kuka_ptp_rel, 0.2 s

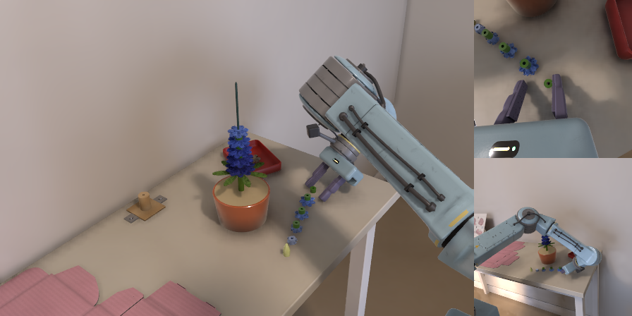R joints 17 70 -49 85 42 123 -19, 547 -275 15, 33 70 -64, 91 -41 2, 43. Torso joints 429. Camera 64 521 665, 56 -64 -53, -77 -64 -4

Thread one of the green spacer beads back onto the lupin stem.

GRIP(10.2)
